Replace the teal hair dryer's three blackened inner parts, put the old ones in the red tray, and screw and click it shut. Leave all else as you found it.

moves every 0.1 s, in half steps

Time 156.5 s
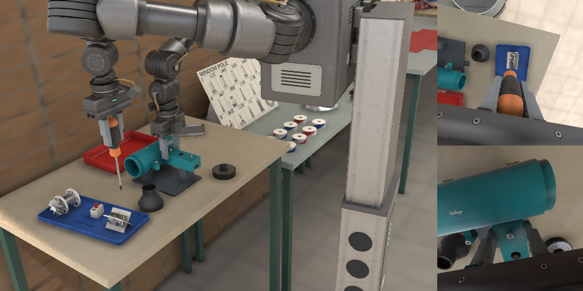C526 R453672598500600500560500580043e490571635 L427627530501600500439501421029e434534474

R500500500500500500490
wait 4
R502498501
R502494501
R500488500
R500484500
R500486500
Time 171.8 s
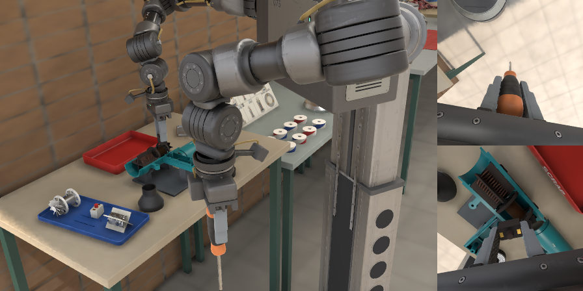C526 R444660606500600500468500595035e449560656 L492626429500600501522501402029e540534398

R419518564502580501500e524500532
R419530562502578501500e517508522
R424542561500576500500e507516506
R427548558499572502500e501522498
R435546550501562502500e495522490
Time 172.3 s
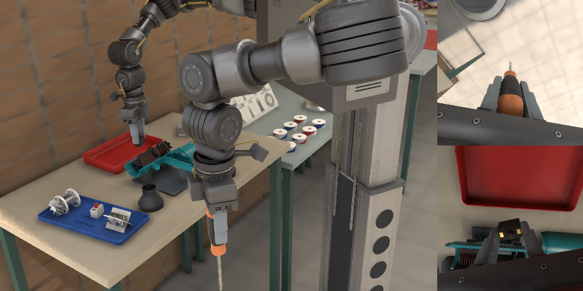C526 R423670622501600500538500593035e453562661 L492627429500600501522501402029e540534398

R446540542502552501500
R462528528500538500500
R476518518499524502500
R489510507501512502500
R499506502
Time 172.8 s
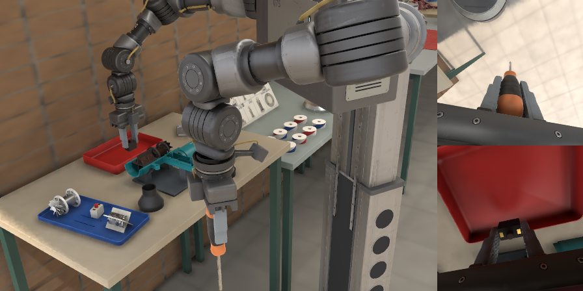C526 R416676628500600500561500580035e451566658 L492627429500600501522501402029e540534398

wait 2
R500500500
hold
R500502500
R500514500
R500528500501500502500
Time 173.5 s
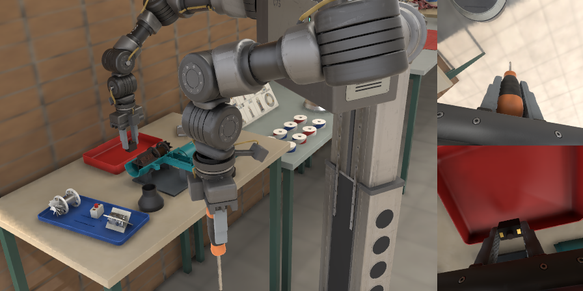C526 R416678628500600500560500580035e451567658 L492627429500600501522501402029e540534398

R498542499
R498546499
R501534498499498502500
R501518498
R500506500
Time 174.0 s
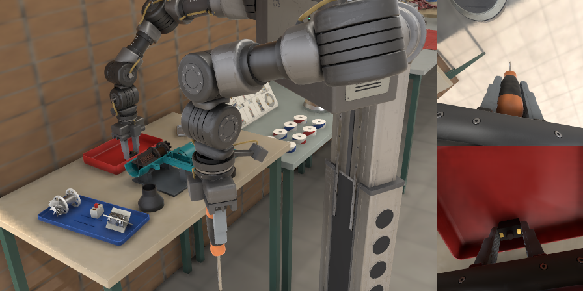C526 R416687628498600501560500580035e450573654 L492627428500600501522501402029e540534398

R500502500
hold
hold
R500502500500500500510
R500502500500500500505
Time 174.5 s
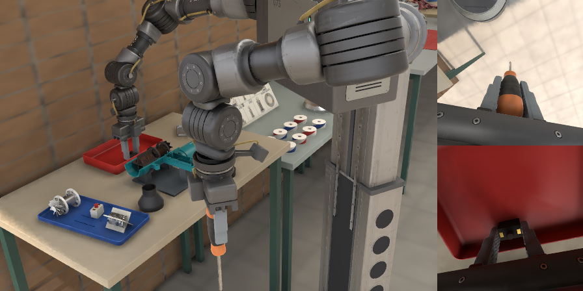C526 R416687628498600501560500580038e450573654 L492627428500600501522501402029e540534398

hold
hold
hold
hold
R500492500
R500484500500502500500
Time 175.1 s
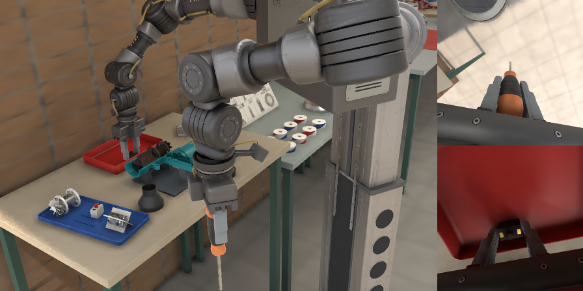C526 R416687628498600501560500580040e450573654 L492627428500600501522501402029e540534398

R502472499500504500500
R506462495500508500500
R514452489500522500500
R524446482500540500500e509472519
R538448472498560499500e508472517
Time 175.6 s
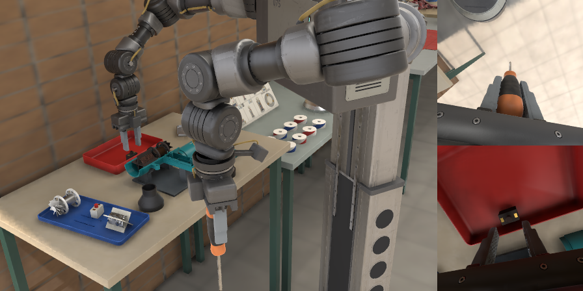C526 R418676625498600501573501569040e452567659 L492627429500600501522501402029e540534398

R547452462498576499500e510486515
R552456457499590498500e507492511
R557460454499596498500e503492505
R556462452499598498500e498492499
R555466456499594498500
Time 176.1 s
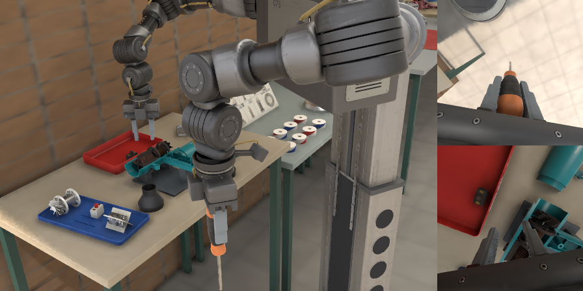C526 R432664614499600500600501494040e453564661 L492626429500600501522501402029e540534398

R549472460499584498500
R543480469501570498500
R530486476501550498500
R517492484498530499500
R509498492498516499500
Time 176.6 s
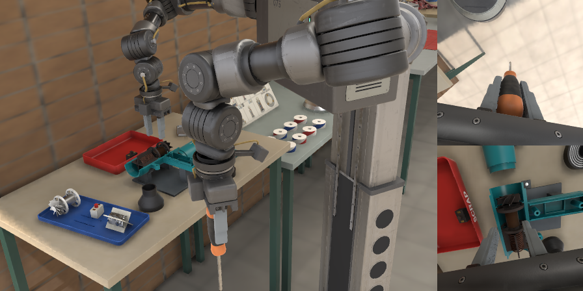C526 R441659606500600500583500444040e452564660 L492627428500600501522501402029e540534398

R502504499
hold
hold
hold
R500512500500500500495
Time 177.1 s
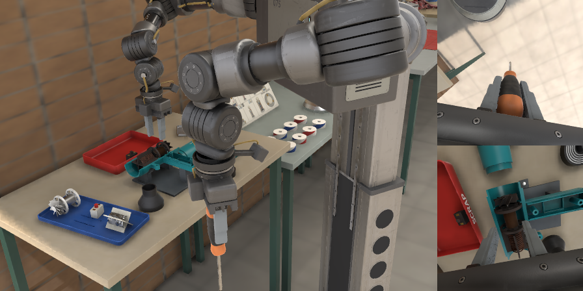C526 R442659606500600500580500440040e452564659 L492627429500600501522501402029e540534398

R500526500
R500544500
R500556500
R500554500e494522486
R500542500
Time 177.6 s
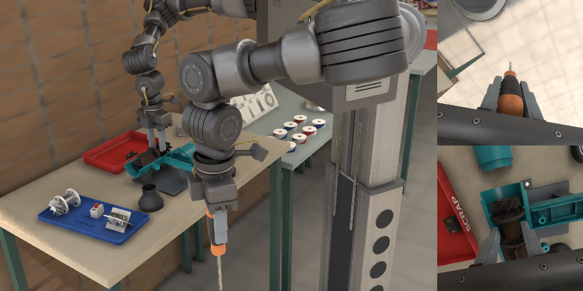C526 R442670605500600500580499440035e451570657 L492627429500600501522501402029e540534398

R500524500
R502514501
hold
hold
hold
R501500498500500500465
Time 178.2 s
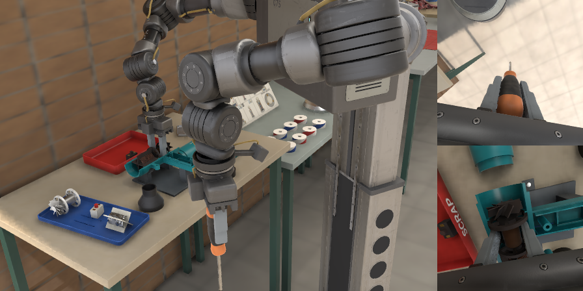C526 R442675606500600500580500440035e450571656 L492627429500600501522501402029e540534398

hold
hold
hold
hold
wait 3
R499492502
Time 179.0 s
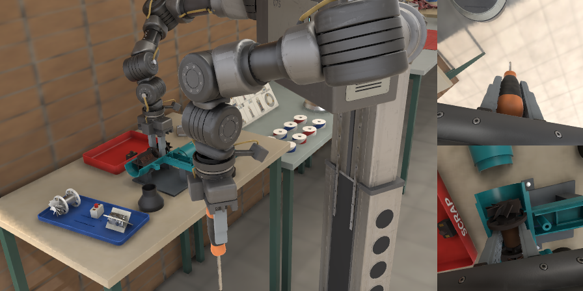C526 R442675605500600500580500440027e450571656 L492627428500600501522501402029e540534398

R499482502
R500468500
R502456499
R501442498
R500434500
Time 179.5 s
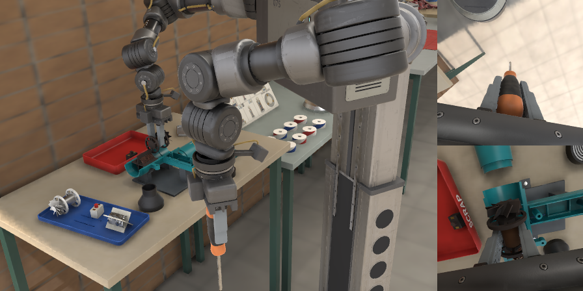C526 R442663605500600499580500440027e451567658 L492627428500600501522501402029e540534398

R495438503
R488448505
R471468512
R456490520
R437516529
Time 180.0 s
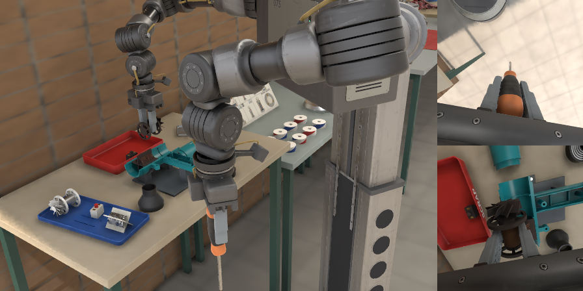C526 R435655609500600500580499440027e453561661 L492627428500600501522501402029e540534398

R423534536e494504492
R416544538
R414546537
R413548539
R415544540
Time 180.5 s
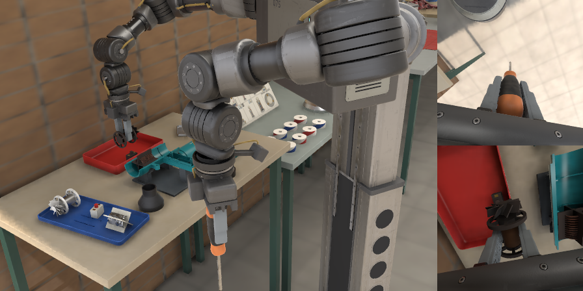C526 R412667619501600499580499440027e449565656 L492627429500600501522501402029e540534398

R425540534501500502500
R437534529
R456524520
R474516511
R488508505
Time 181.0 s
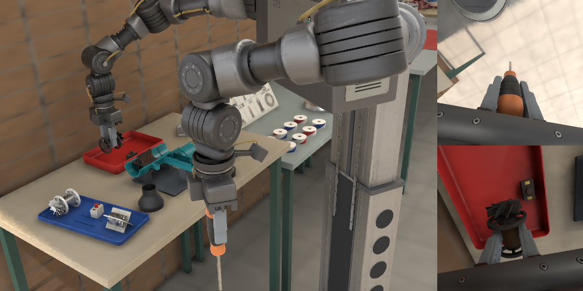C526 R399674625500600500580500440027e445570648 L492627429500600501522501402029e540534398

R498506501
hold
hold
hold
R502512501
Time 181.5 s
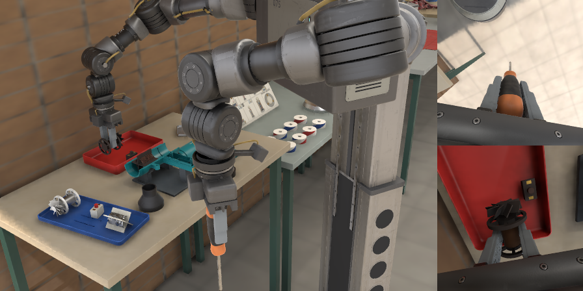C526 R399675625500600500580500440027e445571647 L492627429500600501522501402029e540534398

R504526501
R504540501498500501500
R500544500
R500534500
R500518500
